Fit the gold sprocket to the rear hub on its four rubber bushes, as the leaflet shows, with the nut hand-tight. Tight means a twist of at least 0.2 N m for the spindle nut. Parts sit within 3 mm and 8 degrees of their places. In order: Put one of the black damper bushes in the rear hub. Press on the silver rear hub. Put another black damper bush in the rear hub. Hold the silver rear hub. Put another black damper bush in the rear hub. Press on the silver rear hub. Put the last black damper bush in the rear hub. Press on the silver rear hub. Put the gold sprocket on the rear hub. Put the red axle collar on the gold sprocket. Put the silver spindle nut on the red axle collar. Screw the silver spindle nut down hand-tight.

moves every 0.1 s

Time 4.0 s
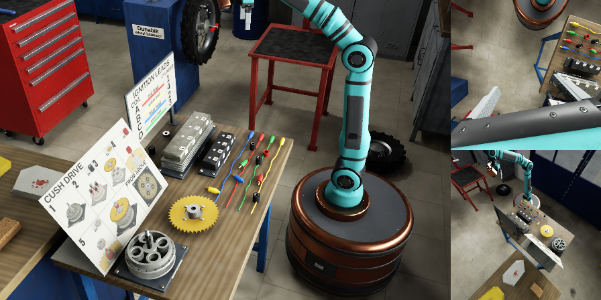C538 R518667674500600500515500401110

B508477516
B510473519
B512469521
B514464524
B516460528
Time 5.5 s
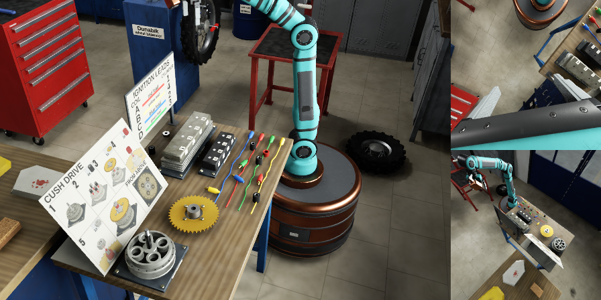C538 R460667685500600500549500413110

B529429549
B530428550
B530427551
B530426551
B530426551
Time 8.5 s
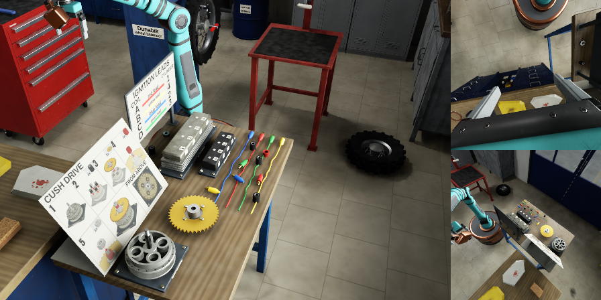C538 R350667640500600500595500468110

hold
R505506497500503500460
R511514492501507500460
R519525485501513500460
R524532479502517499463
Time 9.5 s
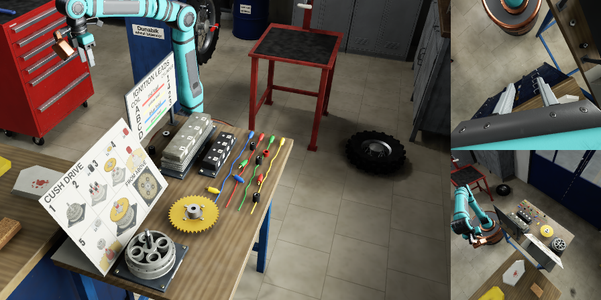C538 R365689627505600506576500435046

R528541475505522495500
R529539475504521494500
R528538475504521493500
R527538476504521492500
R527537476504521491500
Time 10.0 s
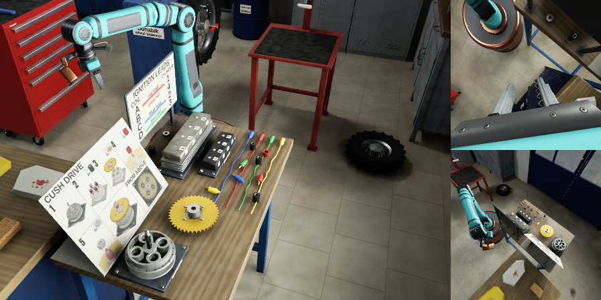C538 R377707616516598510551500414046

R526536477504520490500
R527534477504520490500
R526534477503519489500
R526533477503519488500
R525532478502519488500
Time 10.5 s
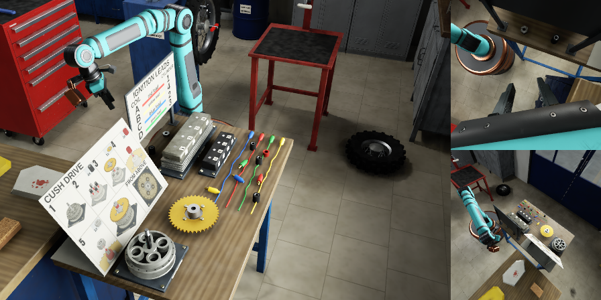C538 R389725604536593508521500402046

R525531478501519487500
R524530478500518487500
R524529479500518486500
R523528479499517485500
R523526480499517485500
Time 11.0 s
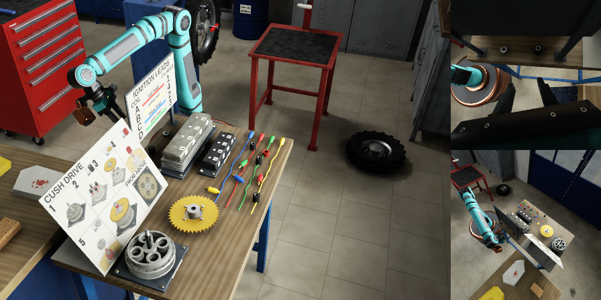C538 R399738595555583497493500400046

R523524481497517485500
R522523483497516485500
R521520485496515485500
R518517488496513486500
R514512491496510489500
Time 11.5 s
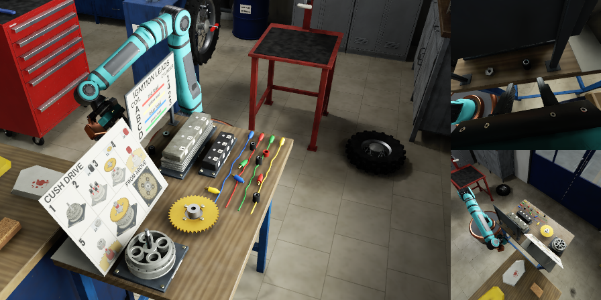C538 R408748587570569480472501404046

R510507495497506493500
R506503498498503496500
hold
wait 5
R501498501
hold
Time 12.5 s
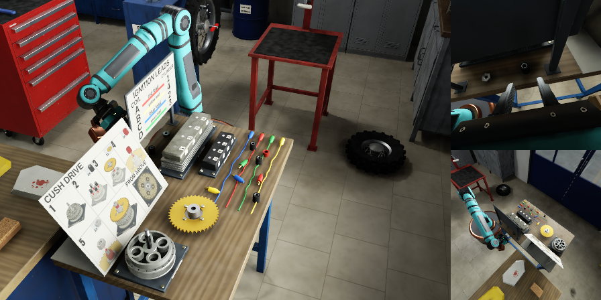C538 R410749586572564475468500405046

hold
hold
R509504498
R517509496
R527513492
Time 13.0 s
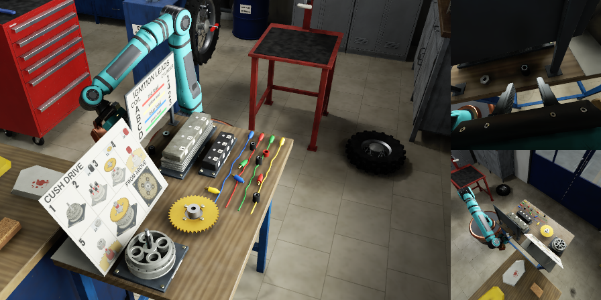C538 R414751585572564475468500405046

R532515491
R533514490
R532512491
R526509493
R519506494
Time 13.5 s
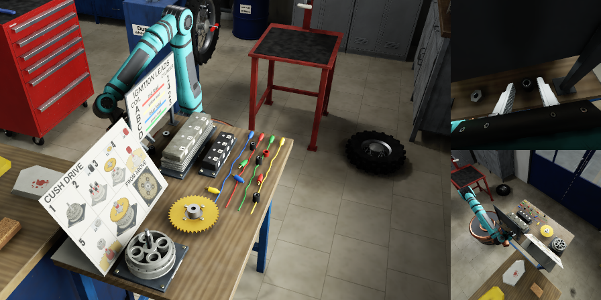C538 R426757581572564475468500405046

R512503497
hold
hold
hold
R500499501500500500460
R500499501500500500460
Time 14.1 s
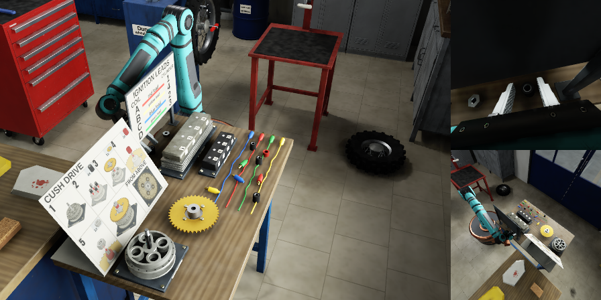C538 R429758581572564475468500405040

R500499501500500500460
hold
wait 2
R496494502
R491489504
R482486507
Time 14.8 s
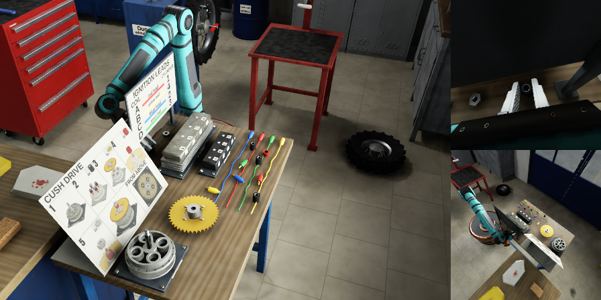C538 R427756581572564475468500405025

R475487510
R467485513500501500500
R461481514500503500500
R459470514500507500500
R460458513500510500500
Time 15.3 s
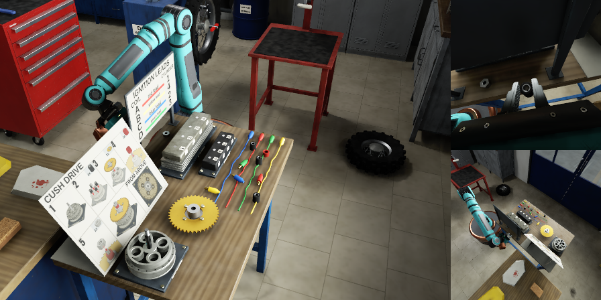C538 R415750585572564474466500406025

R467446510500513500500
R474439507499515500500
R482435504499516500500
R487433502499516500500
R490432501500516500500
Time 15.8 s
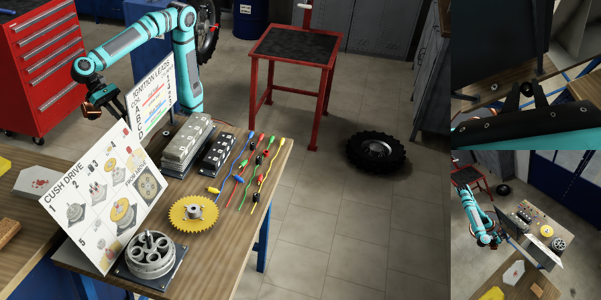C538 R401724589564564458445500417025

R492432500500517500500
R495431500500517500500
R497431500499517500500
R498431499499516500500
R498431499499516500500
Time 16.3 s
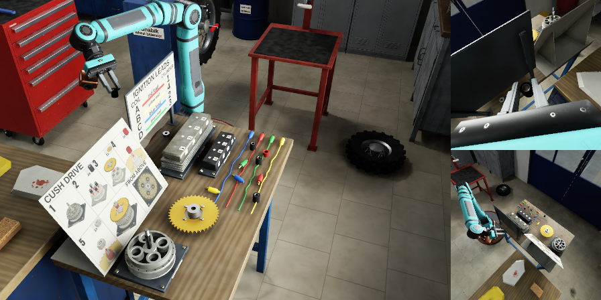C538 R398694588551565443426500433025

R498431498499516500500
R499432498499516499500
R500436499499515499500
R500442499499513500500
R500455500500510500500
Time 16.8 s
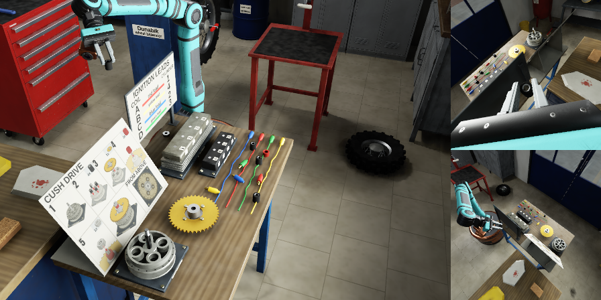C538 R397666587537564433412500452025

R500468500500507500500
R501483500
hold
hold
hold
hold
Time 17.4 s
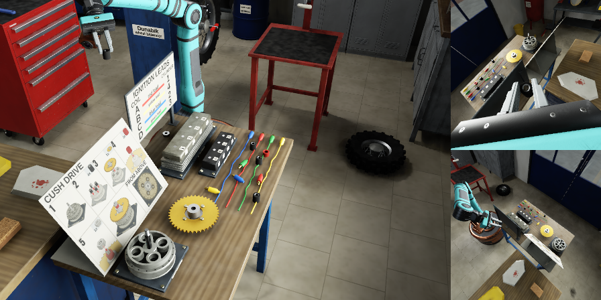C538 R397658587533564431410500457025

B500502499
B499507498
B498513496
R502498501 B497519494
B497524491
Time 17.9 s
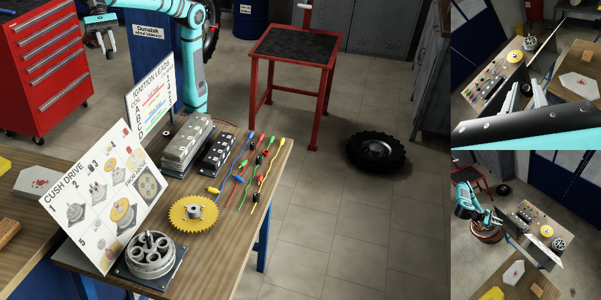C538 R401658587532564430409500458025

B496529489
B495534488
B494539487
B494544485
B494549483
